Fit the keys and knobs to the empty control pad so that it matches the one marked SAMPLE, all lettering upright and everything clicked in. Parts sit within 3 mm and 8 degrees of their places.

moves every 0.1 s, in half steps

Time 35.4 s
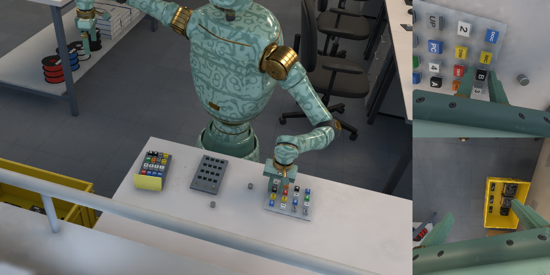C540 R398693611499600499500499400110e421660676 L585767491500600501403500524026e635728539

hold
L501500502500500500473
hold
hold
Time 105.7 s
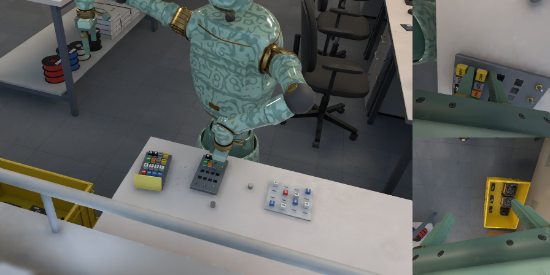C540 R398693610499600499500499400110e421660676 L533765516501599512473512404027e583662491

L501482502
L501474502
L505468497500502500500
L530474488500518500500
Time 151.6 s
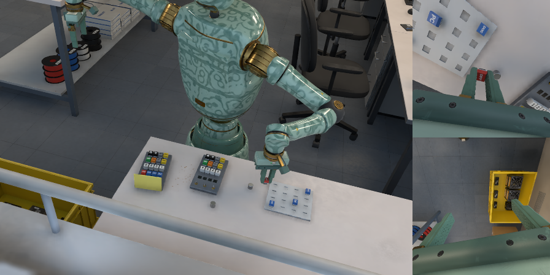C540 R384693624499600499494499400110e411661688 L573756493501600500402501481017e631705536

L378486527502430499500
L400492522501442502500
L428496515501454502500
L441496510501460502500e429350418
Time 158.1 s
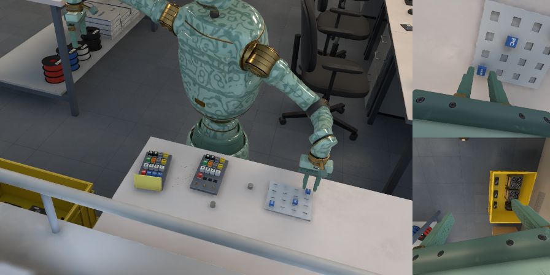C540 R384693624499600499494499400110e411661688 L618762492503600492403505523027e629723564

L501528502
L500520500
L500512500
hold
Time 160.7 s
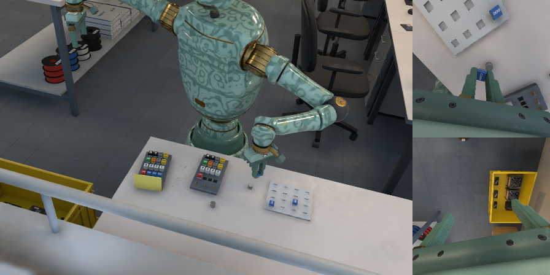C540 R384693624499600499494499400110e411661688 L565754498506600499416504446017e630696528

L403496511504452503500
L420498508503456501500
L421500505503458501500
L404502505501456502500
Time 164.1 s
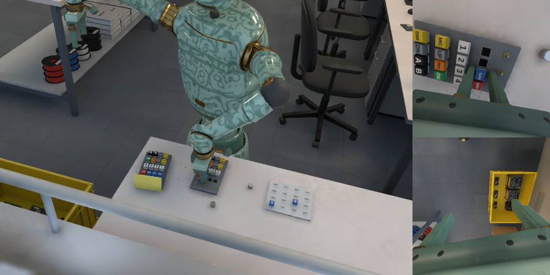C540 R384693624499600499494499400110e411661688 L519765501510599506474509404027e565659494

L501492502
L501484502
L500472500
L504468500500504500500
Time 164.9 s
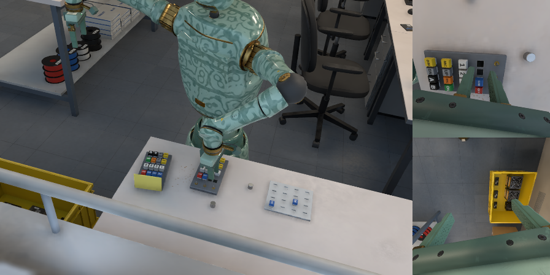C540 R384693624499600499494499400110e411661688 L529757497509600503451507413027e580657495

L601488460498570505500e640540534
L601492460496572505500e643562551
L600498458496572505500
L596502455496574505500
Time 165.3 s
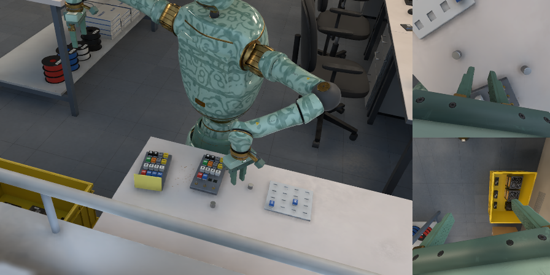C540 R384693624499600499494499400110e411661688 L551755488506600497414503449027e612670506

L595508456495574503500e603644598
L595512456493572504500e570632601
L593514457495568503500
L586516461494562501500
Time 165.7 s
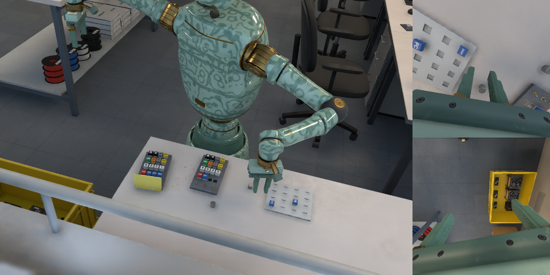C540 R384693624499600499494499400110e411661688 L572757479500600493400500499027e628697526

L568514469494546501500
L547510478496530500500
L524504489497516499500
hold
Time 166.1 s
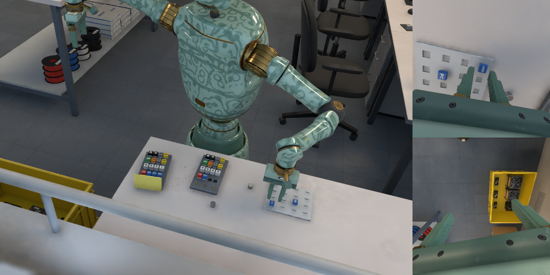C540 R384693624499600499494499400110e411661688 L583760475497600492403499524027e630705534

L502498499
hold
L500500500
L495512498
L490522499
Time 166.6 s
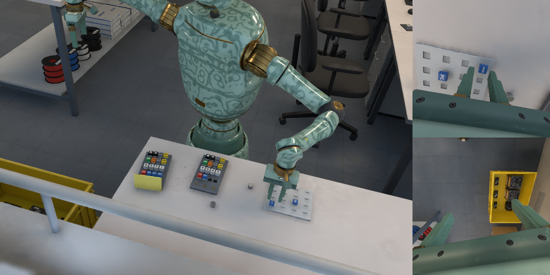C540 R384693624499600499494499400110e411661688 L582761475497600492403500524027e630705534

L493528499
L497526499
L500520500
L500512500
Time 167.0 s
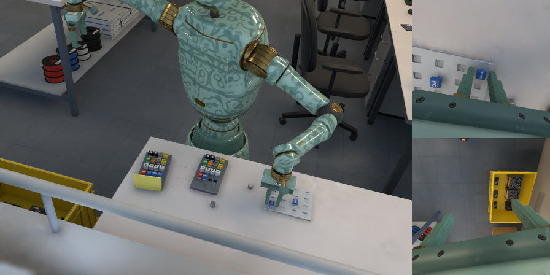C540 R384693624499600499494499400110e411661688 L581766475498600492403500524027e629706533

hold
hold
L501500502500500500473
hold
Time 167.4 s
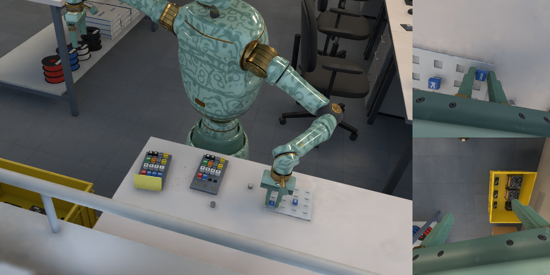C540 R384693624499600499494499400110e411661688 L581767475498600492403500524017e629707533

hold
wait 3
L500490500
L501478502
L501464502
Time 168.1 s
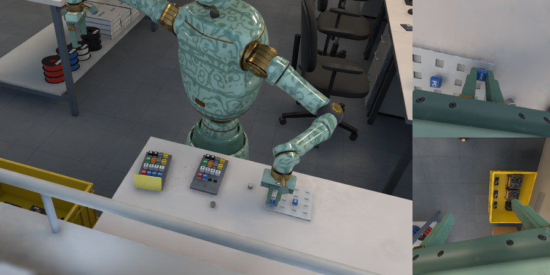C540 R384693624499600499494499400110e411661688 L581765475497600492403499524017e629706533

L497458504500496500500
L473466513502478499500
L446478526505458497500
L419482540506436499500
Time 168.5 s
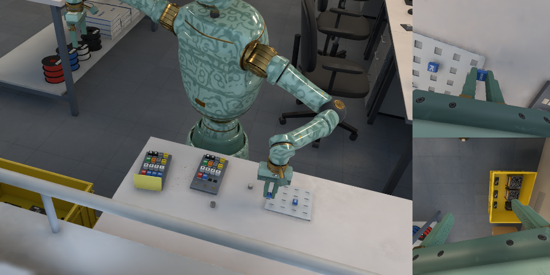C540 R384693624499600499494499400110e411661688 L575758477500600492400500508017e629699528

L404480549506422499500
L401482553508416498500
L403488552507414496500
L402494550505414497500e370354408
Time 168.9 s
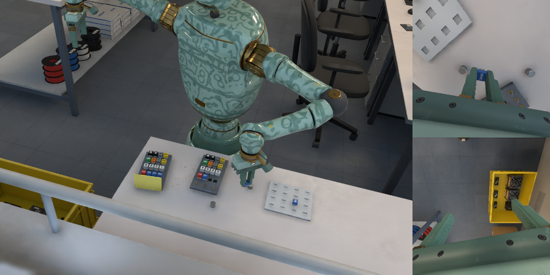C540 R384693624499600499494499400110e411661688 L553754487505600495413502451017e615673508

L396500551506414499500e355396430
L397506549505418502500
L405510544504426500500
L425508535503442501500
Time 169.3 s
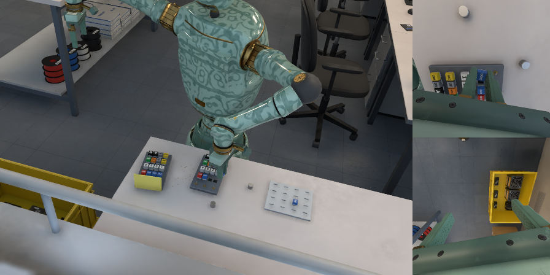C540 R384693624499600500494499400110e411660688 L531755497507600501455504411017e585656496

L446506523501460502500
L472502511501478502500
hold
hold
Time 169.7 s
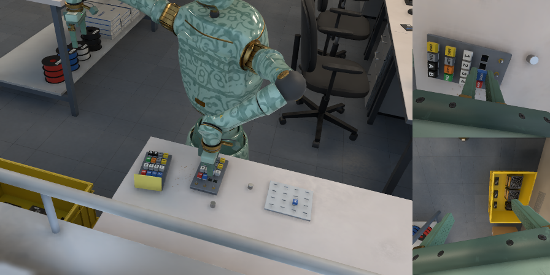C540 R384693624499600499494499400110e411660688 L524756500506600504473505404017e575654495

hold
L502508499492502498500
L501518497485502494500
L501522497488502495500
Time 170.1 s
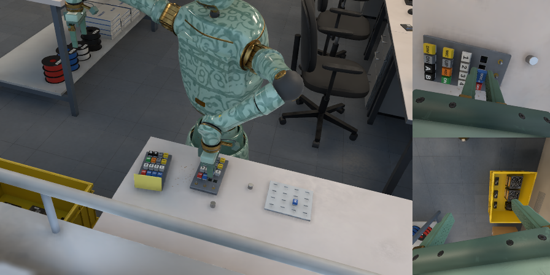C540 R384693624499600499494499400110e411660688 L524758500507600498473500404017e572654495

L502522499
L503520501
L500518500
L500516500
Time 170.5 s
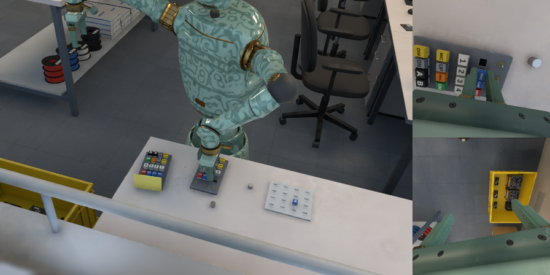C540 R384693624499600499494499400110e411660688 L524763500508600496472499404017e569656494

L501514502
L503516501
L505518502
L505518502
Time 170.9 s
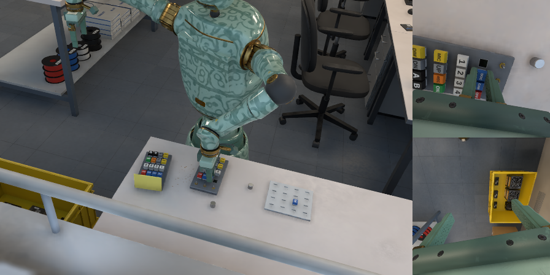C540 R384693624499600499494499400110e411660688 L524764500508600495472498404017e568657494

L505518502
hold
hold
L503508501
L502500499502500499510
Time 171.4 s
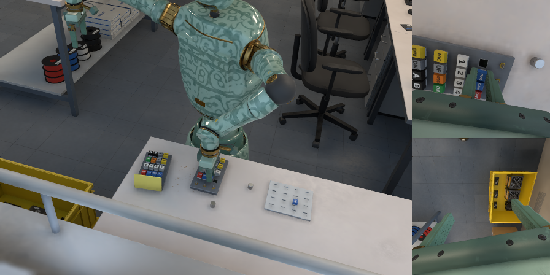C540 R384693624499600499494499400110e411661688 L524764500508600496472498404017e568657494

L500498500
hold
L501498502
hold
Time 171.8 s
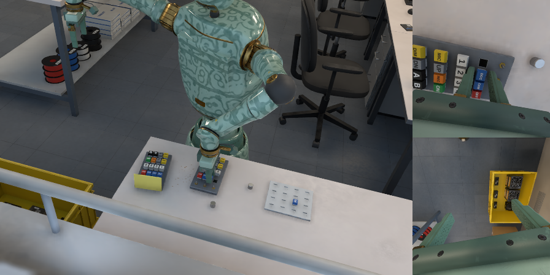C540 R384693624499600499494499400110e411660688 L523764500508600496472499404027e568657494

L502492499
L500482500
L501472502e516486505
L506468499500502500500e524486505
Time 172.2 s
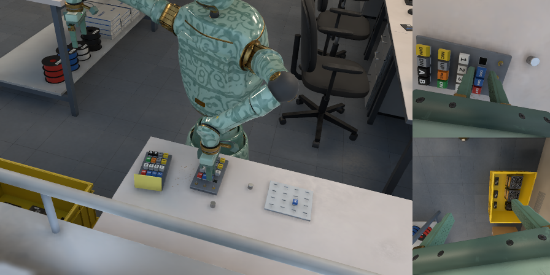C540 R384693624499600499494499400110e411661688 L524760500508600496472499404027e570655495

L532474491501516502500e552492507
L564482483501534502500e595508511
L597486473502552503500
L610486468502562503500
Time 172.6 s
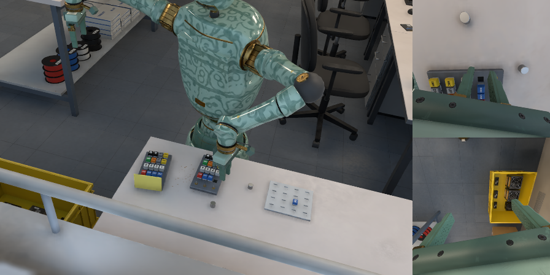C540 R384693624499600499494499400110e411661688 L540756495505600495446498416027e590657498

L595490477501556502500e646570556
L570494482501542502500e620600559
L553496484501536502500e602646571
L553498484500536500500
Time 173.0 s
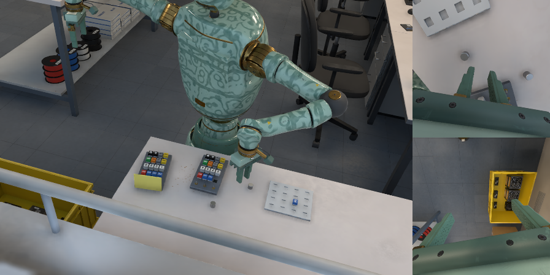C540 R384693624499600499494499400110e411661688 L555755491501600495422498437027e619679512

L571500476498546501500
L600500465499560503500
L623506461498568501500
L629512460498572501500
